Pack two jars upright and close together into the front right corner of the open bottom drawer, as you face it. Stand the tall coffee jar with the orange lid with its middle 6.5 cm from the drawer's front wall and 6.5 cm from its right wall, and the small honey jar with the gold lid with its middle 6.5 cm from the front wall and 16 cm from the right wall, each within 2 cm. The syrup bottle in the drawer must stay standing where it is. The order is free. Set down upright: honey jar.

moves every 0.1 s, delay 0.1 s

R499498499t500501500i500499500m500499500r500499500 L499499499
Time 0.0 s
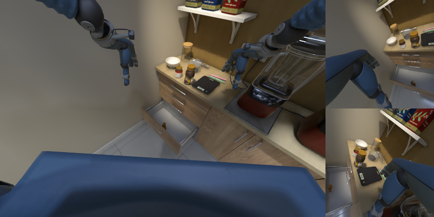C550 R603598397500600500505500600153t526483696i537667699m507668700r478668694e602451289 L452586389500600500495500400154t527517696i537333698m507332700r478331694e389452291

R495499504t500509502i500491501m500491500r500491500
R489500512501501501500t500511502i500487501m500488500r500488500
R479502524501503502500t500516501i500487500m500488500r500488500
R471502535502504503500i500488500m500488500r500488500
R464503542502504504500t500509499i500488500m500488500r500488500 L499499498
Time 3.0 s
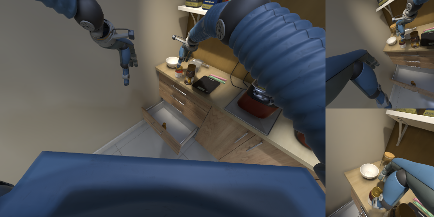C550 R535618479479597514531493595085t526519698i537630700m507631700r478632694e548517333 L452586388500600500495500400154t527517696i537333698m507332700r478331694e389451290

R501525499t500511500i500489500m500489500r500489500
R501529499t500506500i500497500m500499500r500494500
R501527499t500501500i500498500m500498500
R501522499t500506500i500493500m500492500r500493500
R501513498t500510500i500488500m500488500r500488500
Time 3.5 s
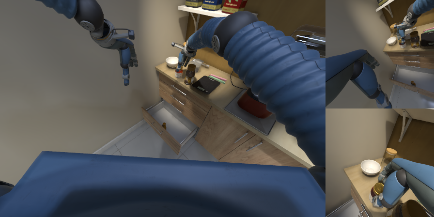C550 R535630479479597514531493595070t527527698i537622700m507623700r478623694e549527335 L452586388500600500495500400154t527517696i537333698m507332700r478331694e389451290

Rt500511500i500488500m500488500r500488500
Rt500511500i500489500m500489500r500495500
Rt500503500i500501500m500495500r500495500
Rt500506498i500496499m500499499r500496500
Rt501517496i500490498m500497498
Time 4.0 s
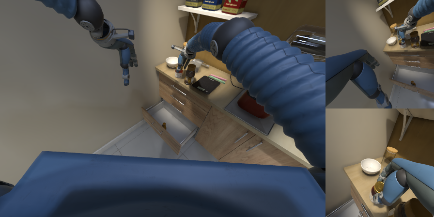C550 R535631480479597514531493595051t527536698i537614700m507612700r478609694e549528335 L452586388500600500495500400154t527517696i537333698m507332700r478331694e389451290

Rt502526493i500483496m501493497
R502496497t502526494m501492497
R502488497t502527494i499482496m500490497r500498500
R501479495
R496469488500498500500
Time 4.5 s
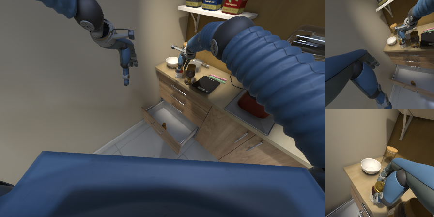C550 R535630479479597514531493595048t526538698i537612700m506612699r478606694e549526335 L452586388500600500495500400154t527517696i537333698m507332700r478331694e389451289

R489465478500495500500
R481471463500491500500
R475482451499488500500
R473493443498486500500
R474499440498486500500
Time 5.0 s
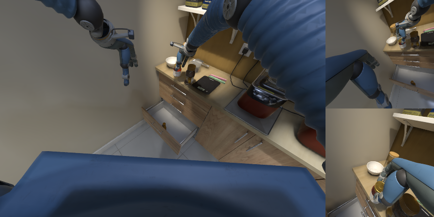C550 R526621464478597514519491598047t526538698i537612700m506611699r478606694e549501329 L452585388500600500495500400154t527517696i537333698m507332700r478331694e389451290

R481504438497486501500
R488508436497486501500
R499514436497486501500
R508518437497487501500
R514521438496488502500
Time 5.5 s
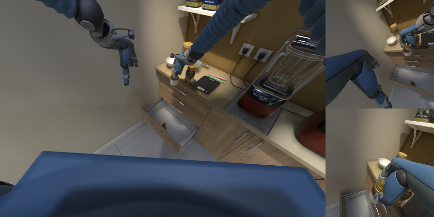C550 R522626436478597510500489599047t526538698i537612700m506611699r478606694e565486325 L452586388500600500495500400154t527517696i537333698m507332700r478331694e389451290

R517522439496489502500
R518522441496489502500
R517522443497490501500
R515519451497491501500
R512515461497493501500
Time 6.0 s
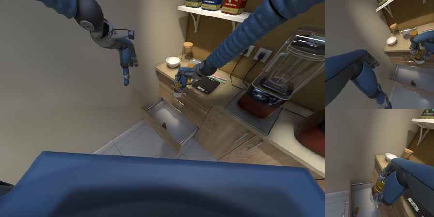C550 R529636411476597505485491598047t526538698i537612700m506611699r478606694e588486324 L452586389500600500495500400154t527517696i537333698m507332700r478331694e389452290

R508508477
R504503489498497501500
hold
hold
R501498499499500500500
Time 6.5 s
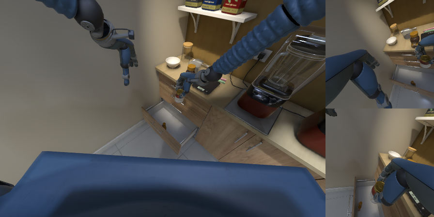C550 R531639405475597503480492598047t526538698i537612700m506611699r478606694e596488323 L452586389500600500495500400154t527517696i537333698m507332700r478331694e389452290

hold
R501497498
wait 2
R501499499 L501501499
R501504499e500512503 L501505499e502511508
R501510499e500518502 L500512498e502517507
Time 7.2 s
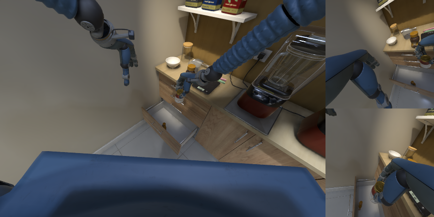C550 R531639405475597502481493598047t526538698i537612700m506611699r478606694e595488324 L452586389500600500495500400154t527517696i537333698m507332700r478331694e389452291

R501516499e500524502 L500518498e501524506
R501520499e500528502 L500522498e502527507
R500525499e500532504 L501526499e503529509
R500527499e500534505 L501528498e504530510
R500525499e500533504 L501527498e503530509
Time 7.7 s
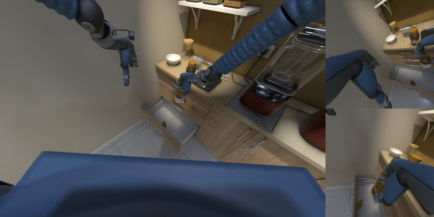C550 R531640405475597502481493598047t526538698i537612700m506611699r478606694e595489324 L452587389500600500495500400154t527517696i537333698m507332700r478331694e389452291

R501523499e500531503 L500526498e503530508
R501522499e500530502 L500525499e503529507
R501523498e500531503 L500525498e503530507
R500522499e500530502 L501523499e502530507
R501522499e500530502 L501524499e502530507
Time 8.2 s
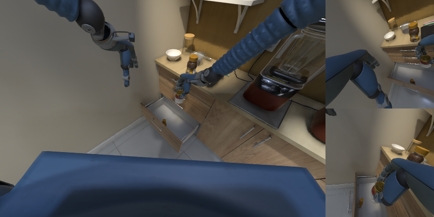C550 R531641405475597502481493598047t526538698i537612700m506611699r478606694e595489324 L452587389500600500495500400154t527517696i537333698m507332700r478331694e389452291

R501523499e500531503 L501524499e502530507
R501522499e500530502 L500524498e502529507
R500521499e500529502 L500523498e502528506
R500521499e499529502 L500523498e503528506
R501522499e499530503 L501524499e503529507
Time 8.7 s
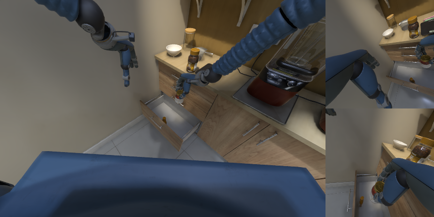C550 R531640406475597502481493598047t526538698i537612700m506611699r478606694e596489324 L452587389500600500495500400154t527517696i537333698m507332700r478331694e389452291

R501522499e499530502 L501524499e502529507
R501522499e500530502 L501523499e502529507
R500521499e500529502 L500523498e502528506
R500521499e500529502 L500522498e502528506
R500521499e500529502 L500523499e502528506
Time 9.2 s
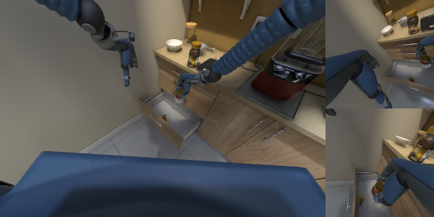C550 R531641406475597502481493598047t526538698i537612700m506611699r478606694e595489324 L452587389500600500495500400154t527517696i537333698m507332700r478331694e389452292

R501523499e499530502 L501524499e503529507
R501523499e499530502 L501525499e503529507
R501523499e500530502 L501525498e502529507
R500520499e500528502 L500522499e501528505
R500516499e500525500 L500518499e501527503
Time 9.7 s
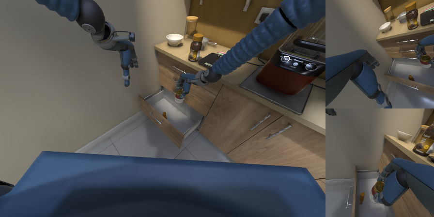C550 R531641406475597502481493598047t526538698i537612700m506611699r478606694e595489324 L452587389500600500495500400154t527517696i537333698m507332700r478331694e389452292

R500511499e499520500 L500512499e501522503
Re499514501 L501507498e501515504
R501500499
hold
L500499499
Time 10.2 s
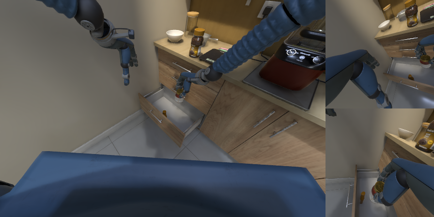C550 R531638406475597502481493598047t526538698i537612700m506611699r478606694e596488324 L452585389500600500495500400154t527517696i537333698m507332700r478331694e389452291

hold
hold
hold
R500509499
R499522499
R498541498500499500500
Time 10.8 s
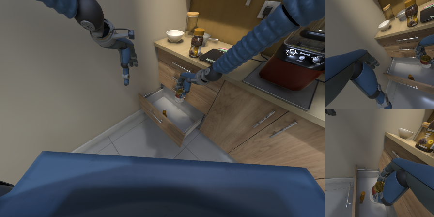C550 R531641406475597502481493598047t526538698i537612700m506611699r478606694e595491325 L452585389500600500495500400154t527517696i537333698m507332700r478331694e389452291

R497552499
R497560498501498500500
R497562498
R497563498
R497563499501499501500
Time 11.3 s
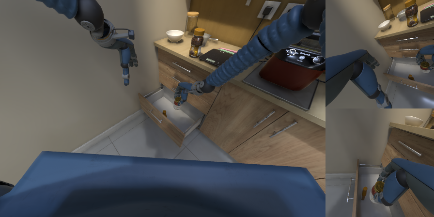C550 R529666406475597501478494597047t526538698i537612700m506611699r478606694e595514334 L452586389500600500495500400154t527517696i537333698m507332700r478331694e389452291

R497564498
R498564499501499500500
R498563498502499500500
R498563498
R498563498
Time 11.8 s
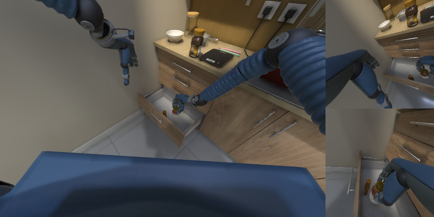C550 R528695405475597499475494597047t526538698i537612700m506611699r478606694e595542337 L452585389500600500495500400154t527517696i537333698m507332700r478331694e389452291

R498563498
R498563498
R499563497
R499562497
R499559498
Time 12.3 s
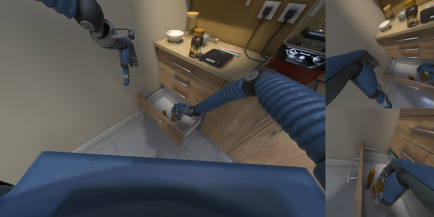C550 R527725405475597499475495597047t526538698i537612700m506611699r478606694e593573333 L452586389500600500495500400154t527517696i537333698m507332700r478331694e389452291

R499550498
R500539498
R501527499
R501519499
R500515500
